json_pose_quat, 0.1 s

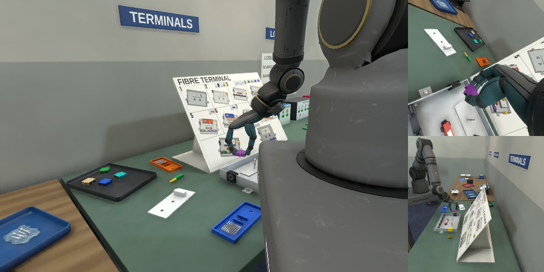R 209 -321 82, 0 1 -100, 98 -22 0, 21, tips 13 22 104, 20 55 105, 6 55 105. Base. Camera 195 273 292, 18 -95 -27, -98 -17 -5
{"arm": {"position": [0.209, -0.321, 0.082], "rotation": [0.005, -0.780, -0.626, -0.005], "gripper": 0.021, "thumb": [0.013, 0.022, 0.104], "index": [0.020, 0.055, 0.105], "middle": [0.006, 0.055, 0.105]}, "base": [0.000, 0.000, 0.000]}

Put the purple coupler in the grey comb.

{"arm": {"position": [0.135, -0.343, 0.082], "rotation": [0.009, -0.841, -0.541, -0.005], "gripper": 0.007, "thumb": [0.014, 0.037, 0.099], "index": [0.019, 0.048, 0.103], "middle": [0.005, 0.047, 0.102]}}
